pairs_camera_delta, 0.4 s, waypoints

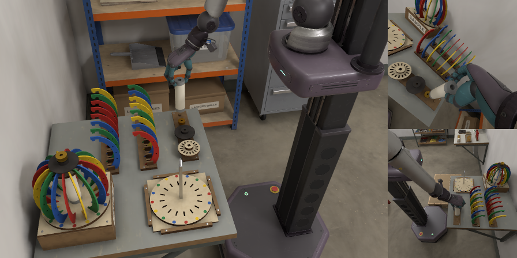R -53 -179 1358, -1 74 67, -93 24 -28, 29, tips 15 24 124, 24 69 125, 6 68 125, -10 42 56, -22 42 51. Base. Camera 991, 1 -74 -67

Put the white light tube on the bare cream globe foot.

position x=+6 y=+50 z=-133 rotation rx=-0.2 ry=-2.2 rz=-2.0 grip=-15 thumb thumb_x=+1 thumb_y=+17 thumb_z=-4 index index_x=-1 index_y=-9 index_z=-2 middle middle_x=+0 middle_y=-8 middle_z=-3 ring ring_x=+0 ring_y=+1 ring_z=+0 little little_x=+1 little_y=-1 little_z=+1 | base forward=+0 left=+0 turn_left=+0.0
